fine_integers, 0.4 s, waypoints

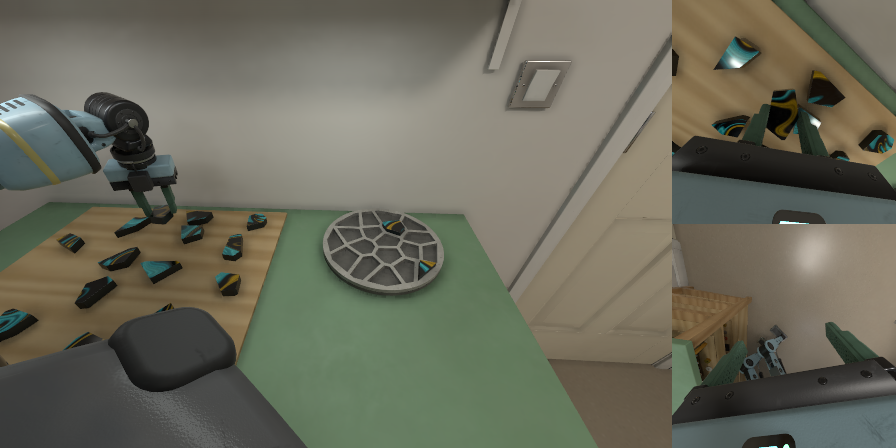R 307 -459 142, 0 0 -100, -50 -87 0, 110. L 320 682 84, -1 10 -99, 87 -48 -6, 39. Base. Head 40 38. Camera 205 56 423, 60 51 -61, 64 -77 0
30653,-45879,14200,-30338,8053,81,11000,32046,68230,8353,-26294,-15432,-689,3945,0,0,0,6996,6622

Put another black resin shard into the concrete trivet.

30656,-45890,14201,-30331,8054,75,11000,39002,57526,8300,-29596,-9581,-433,3133,-2,3,0,6994,6622
